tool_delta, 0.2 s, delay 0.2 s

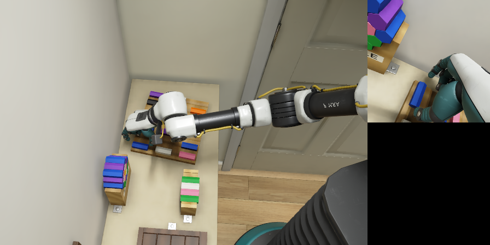R -122 982 546, -2 100 -5, -98 -1 22, 42, tips 15 8 124, 15 86 125, 6 43 74, -10 40 66, -22 40 59. Camera 1040, 2 85 53, 100 -2 0

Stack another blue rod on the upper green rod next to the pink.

R499499527500500500493t500505500i500493500m500500500r500500500l500500500
